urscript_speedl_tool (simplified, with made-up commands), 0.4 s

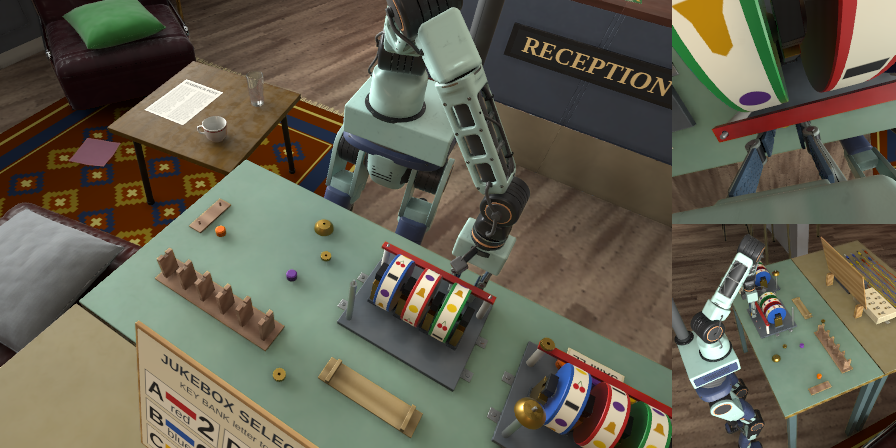R 317 820 525, 2 100 1, -84 1 54, 31. Base. Camera 855, 4 76 65, 100 -5 0

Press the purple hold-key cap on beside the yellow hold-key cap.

speedl(in_tool([-0.001, -0.001, -0.077, 0.00, 0.00, 0.00]), a=5)
rq_move(198)
set_base([0.000, 0.000, 0.000])
